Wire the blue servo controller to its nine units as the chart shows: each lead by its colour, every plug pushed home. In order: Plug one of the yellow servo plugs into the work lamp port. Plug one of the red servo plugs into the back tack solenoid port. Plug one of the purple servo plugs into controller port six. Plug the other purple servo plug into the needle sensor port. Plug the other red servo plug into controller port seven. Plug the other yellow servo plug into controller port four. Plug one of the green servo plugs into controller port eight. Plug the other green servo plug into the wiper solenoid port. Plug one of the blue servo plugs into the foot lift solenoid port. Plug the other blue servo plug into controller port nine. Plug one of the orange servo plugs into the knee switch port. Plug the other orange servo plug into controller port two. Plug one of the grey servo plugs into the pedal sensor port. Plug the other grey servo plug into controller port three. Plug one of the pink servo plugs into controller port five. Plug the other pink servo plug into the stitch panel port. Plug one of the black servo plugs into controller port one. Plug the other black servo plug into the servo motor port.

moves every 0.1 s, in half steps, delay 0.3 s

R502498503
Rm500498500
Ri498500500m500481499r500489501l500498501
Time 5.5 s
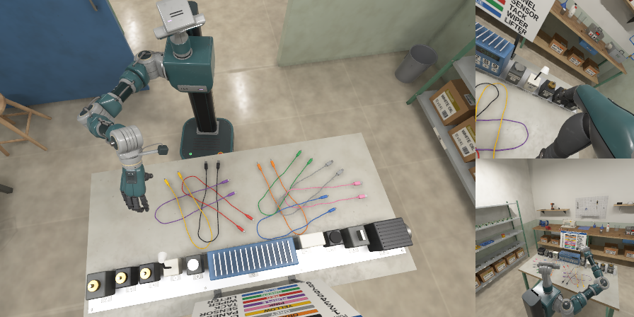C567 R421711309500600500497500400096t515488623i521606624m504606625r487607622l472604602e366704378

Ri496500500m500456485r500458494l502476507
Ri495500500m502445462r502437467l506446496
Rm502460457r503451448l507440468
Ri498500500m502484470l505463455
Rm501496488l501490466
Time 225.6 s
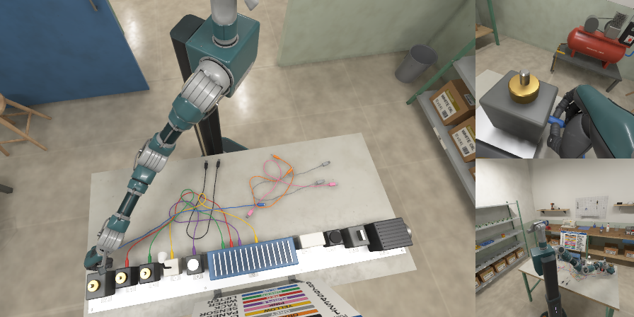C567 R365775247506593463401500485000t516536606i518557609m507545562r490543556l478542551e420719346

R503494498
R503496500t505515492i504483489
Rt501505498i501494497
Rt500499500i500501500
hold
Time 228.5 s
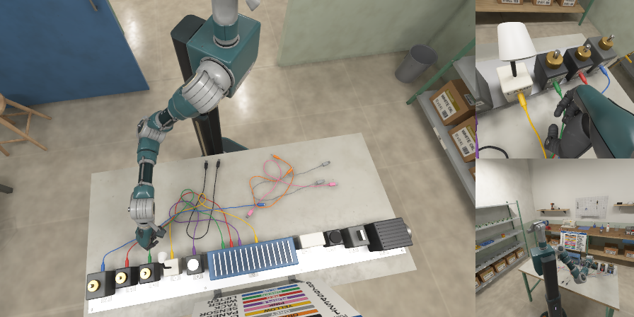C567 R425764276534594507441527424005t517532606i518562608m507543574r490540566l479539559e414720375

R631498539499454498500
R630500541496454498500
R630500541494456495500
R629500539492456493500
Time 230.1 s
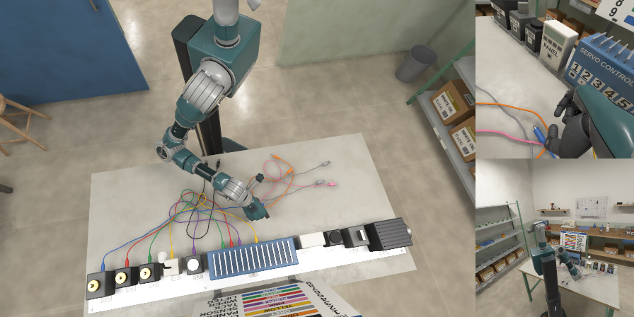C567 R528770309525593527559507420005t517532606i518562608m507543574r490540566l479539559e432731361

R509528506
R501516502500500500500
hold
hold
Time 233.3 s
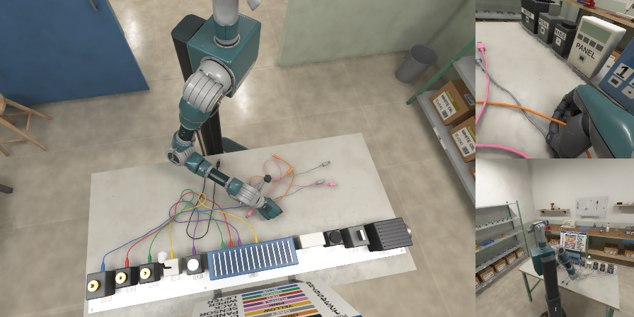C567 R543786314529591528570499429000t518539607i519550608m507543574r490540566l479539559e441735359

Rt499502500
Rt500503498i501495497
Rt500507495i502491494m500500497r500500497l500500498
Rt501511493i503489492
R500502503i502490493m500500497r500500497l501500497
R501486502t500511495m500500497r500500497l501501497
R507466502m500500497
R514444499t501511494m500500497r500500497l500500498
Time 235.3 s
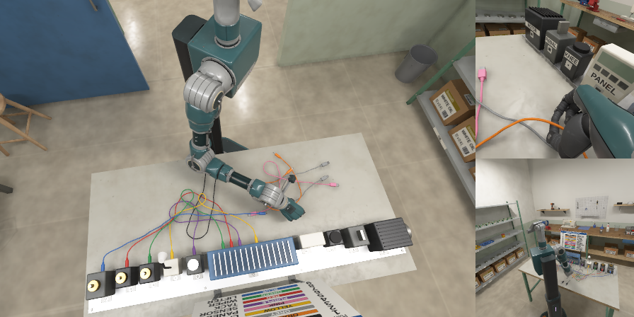C567 R566780311529591529570500429000t518539606i520549607m507545563r490542556l478542551e460739353

Rt500497499i499507499m499500504r500498506l501499503
Rt499491501i498514501m499499509r500499506l501497506
Rt500489502i498513501r500499504l501498507
R500498503r500500502
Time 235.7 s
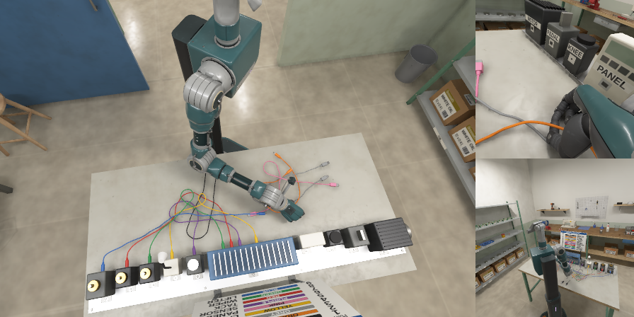C567 R566785311529591528570500429000t518540606i519550607m507545564r490542557l478541552e462740353

Rt500497500m500500502r500500502
Rm500500502r500500502
R500496503r500500502
R500482503
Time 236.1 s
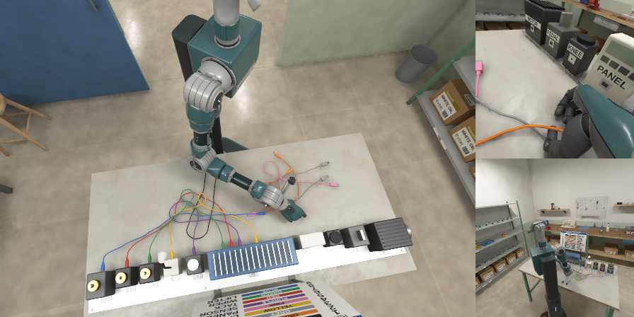C567 R566784311529591528570500429010t518529607i518564607m506544572r490541563l479539559e462740354

R500468503r500499501
R498458501r500499501
R498460501
R500466503
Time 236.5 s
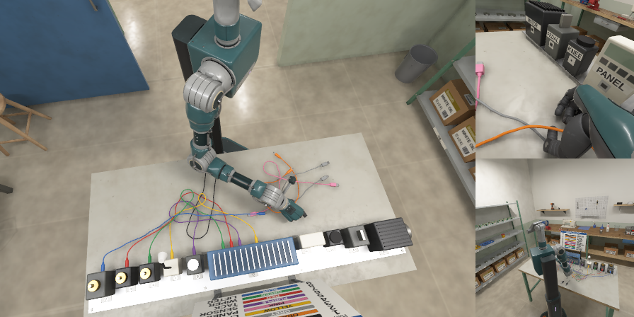C567 R566782311529591528570500429010t518529607i518564607m506543574r490541565l479539559e462740354

R500476503
R500486503
hold
hold
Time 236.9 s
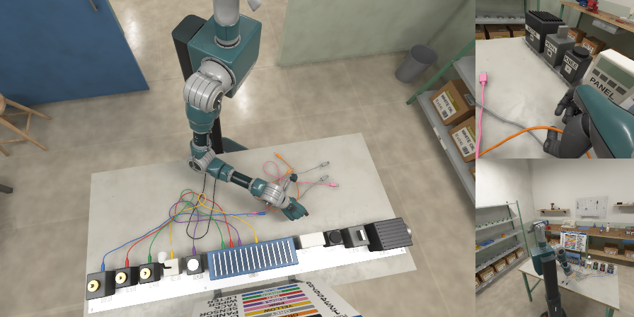C567 R566775311529591528570500429010t517529607i518564607m506543574r490540566l479539559e462739352

hold
R486484501500504500500t500499500i500501500
R469468498500510500500t500498500i500502500
R446456495500518500500
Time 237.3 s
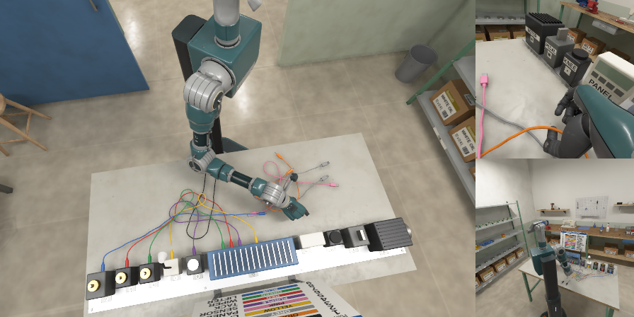C567 R566774311529591528570500429010t517529607i518564607m506543574r490540566l479539559e462739352

R428456494500524500500
R404468489500532500500
R388486486500538500500
R382502485500540500500
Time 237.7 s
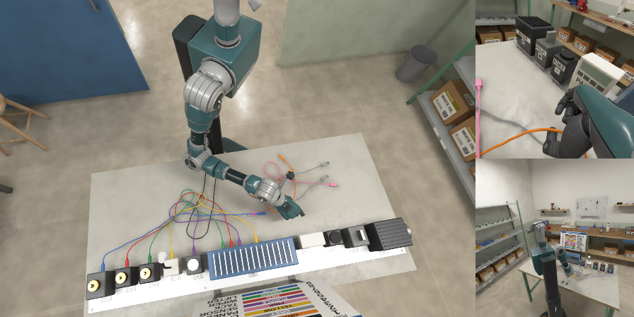C567 R559767310532591526563500422013t518527607i518566608m506543574r490540566l479539559e457739355

R388514486500538500500e422474556
R406532488500532500500e432472543
R426548490501524502500e448476531
R454554495501516502500e465482516
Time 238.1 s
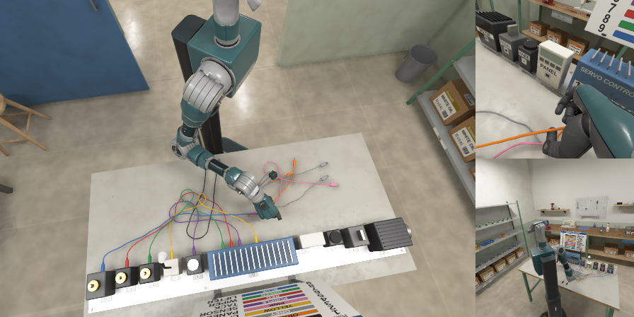C567 R536765306538591516540500408013t518527607i518566608m506544574r490540566l479539559e444738367

R473550497498510501500e479490508
R490540500
R497530502
R501516502
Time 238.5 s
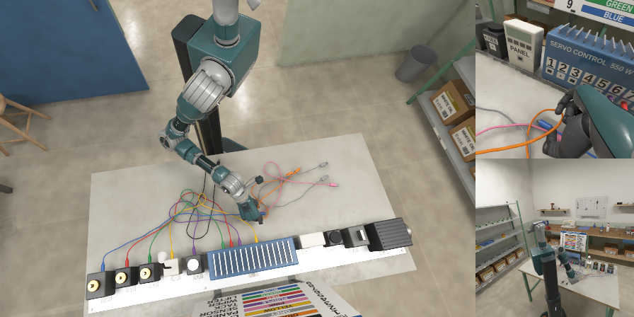C567 R523774304540591511526500403013t518527607i518566608m506544574r490540566l479539559e432733374

hold
hold
hold
R521496502e507504482
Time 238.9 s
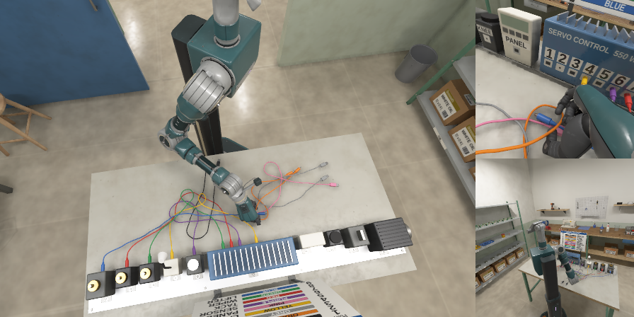C567 R522780304540591510524500403013t518527607i518566608m506544574r490540566l479539559e432733375

R545492504e519510468
R570490503e543520471
R584490505t500499500i500502500e562526476
R592492506e563522464
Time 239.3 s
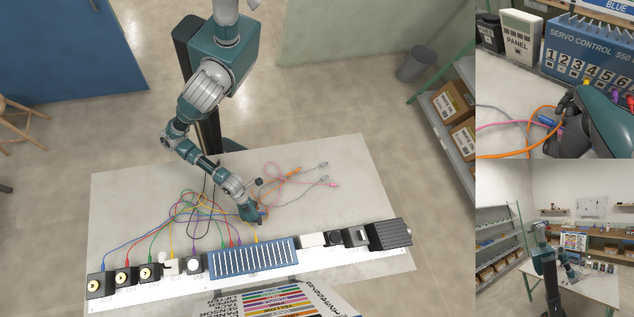C567 R524779304540591510524500403013t518527607i518566608m506544574r490540566l479539559e432733374

R591496505t499497500i499503500e564520462
R588502504t499495500i499503500e567518466
R586506506t499497500e564512462
R576506506t500496500i500504500e557508470
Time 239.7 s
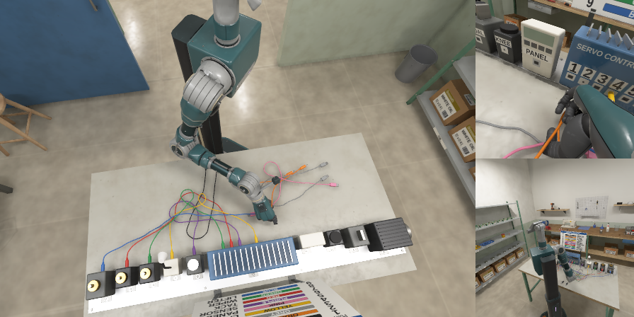C567 R541778305540591510524500403015t517526607i518568608m506543574r490540566l479539559e443737368

R562506504t500498500e553506481
R546506505t500497500i500503500e538504487
R532502506i500502500e524502485
R513500510t498493503i498507503e508500494
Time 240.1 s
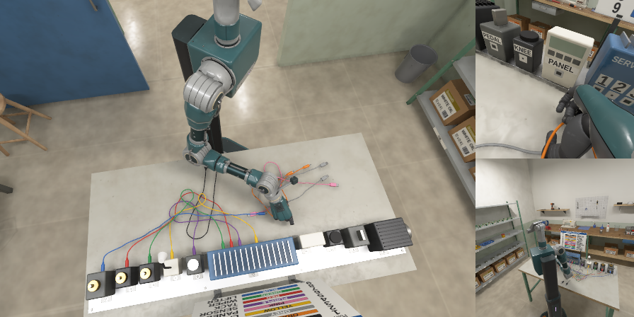C567 R558779305539591510524500403022t517521607i517572608m506543574r490540566l479539559e457740361

R500498517t499498500i499502500
R493494528t499494505i499506505
R491486532t500492510i500506510e482498503
R493476528t500492511i500506510e484498495
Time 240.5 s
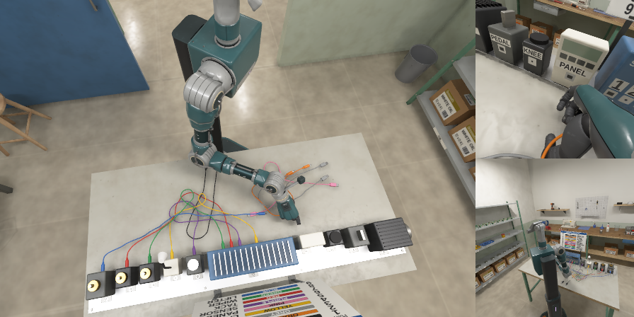C567 R564780306539591510524500403030t516516608i516578609m506544574r490540566l479539559e462741359

R496466518i500505507
R496462515t499499502
R496464515t500500501i500502501
R497470512t500499501
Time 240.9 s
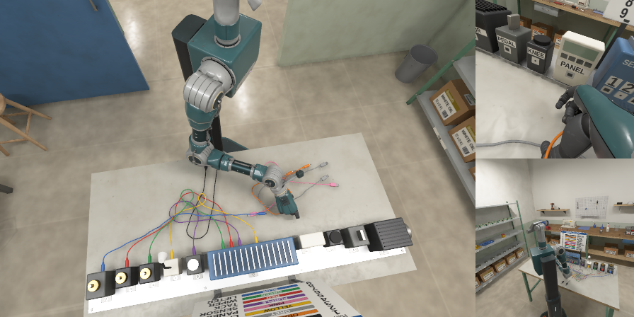C567 R562776311540591509524499403041t515508618i515585619m506544574r490540566l479539559e459741360

R499478508
R499486506
hold
hold
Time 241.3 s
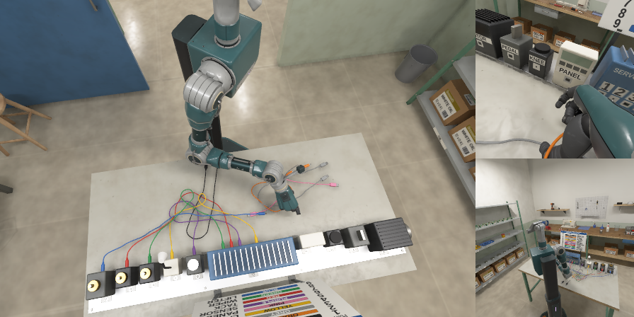C567 R562769314540591509524500403043t515507620i515587621m506544574r490540566l479539559e459741361

R500500503
R500500503500500503500t500498502i499502503
R497496502498500511500t500497503
R496494501495500521500i500502503
R493492500493500528500t501497502i501502502
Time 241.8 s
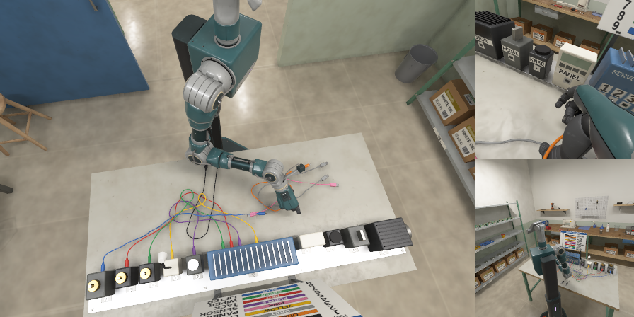C567 R562768314540591510524500403044t515507621i515587621m506544574r490540566l479539559e459741361

R493492500491500532500
R492488499491500532500t501497501i500502501
R490484500491500532500t500498500i500502500
R490476500492500533500t500497500i500503500
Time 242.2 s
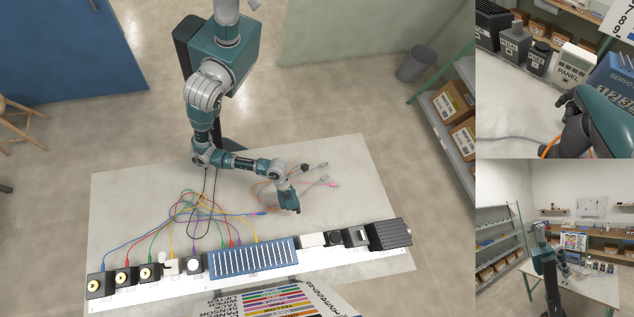C567 R561768314528596507524500403049t515503624i515591625m506544574r490540566l479539559e463741359

R490470500492500533500t500497500i500503500
R490460500493500530500
R487456500493500530500t500498500i500501500
R488458501493500525500e535488469
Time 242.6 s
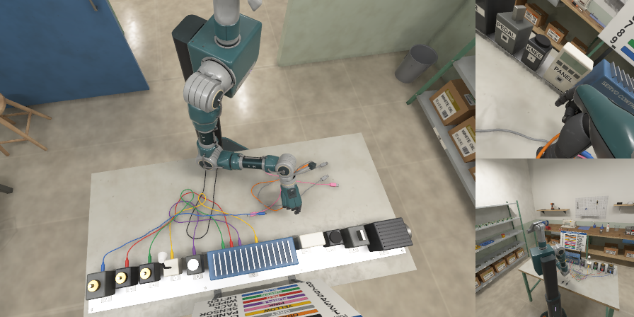C567 R558765313505600501524500403054t515500624i515594626m506544574r490540566l479539559e471741355

R491468502496500518500
R496482501498500511500
hold
hold
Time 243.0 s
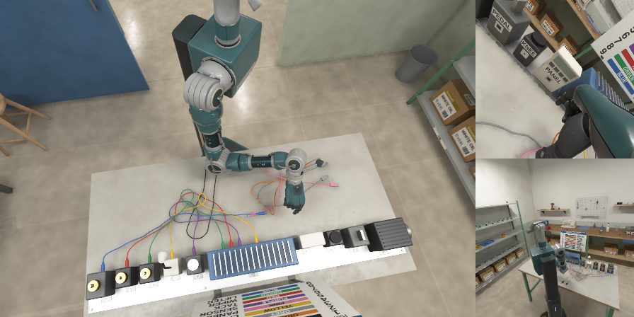C567 R555757312485599496524500403058t515497624i515596626m506544574r490540566l479539559e479739350

hold
hold
hold
B499500500
